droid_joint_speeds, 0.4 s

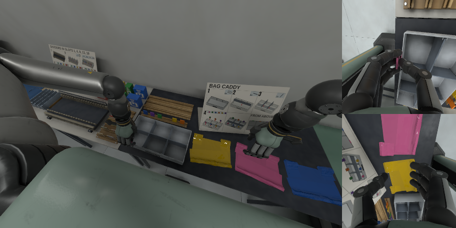R joints 123 54 -126 132 -71 8 -17, 401 -264 932, 0 0 -100, -100 0 0, 50, tips 0 -35 145, 23 33 146, 0 33 146, -23 33 146. L joints 108 64 -125 141 -76 2 -18, 278 288 866, -20 1 -98, 98 -3 -20, 0, tips 0 7 144, 23 -3 145, 0 -10 147, -23 -2 145. Torso joints 707. Base. Head 17 54. Camera 124 22 1424, 55 17 -82, 29 -96 0

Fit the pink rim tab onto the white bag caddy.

[0.00, 0.00, 0.00, 0.00, 0.00, 0.00, 0.00, 0.60, 0.000, 0.000, 0.000, 0.000, 0.000, 0.000, 0.000, 0.000, 0.000, 0.000, 0.000, 0.000, -0.01, -0.04, 0.00, -0.07, -0.01, 0.06, -0.05, 1.00, 0.000, 0.000, 0.000, 0.000, 0.000, 0.000, 0.000, 0.000, 0.000, 0.000, 0.000, 0.000, 0.000, 0.000, 0.000, 0.000, 0.00, 0.00]
